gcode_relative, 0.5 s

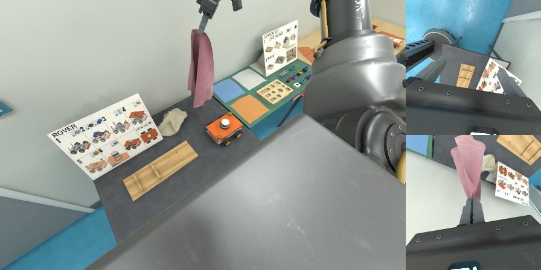R 645 -421 1319, 28 24 -93, -64 77 0, 2. L 450 401 1248, 0 0 -100, 100 9 0, 110. Base. Head -36 58. Camera 106 -40 1608, 43 -31 -84, -58 -81 0

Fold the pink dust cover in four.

T1 G91 G1 X-0.3 Y-0.5 Z6.5 A0.0 B0.0 C0.0 S0.0
T2 G91 G1 X0.2 Y-0.1 Z6.1
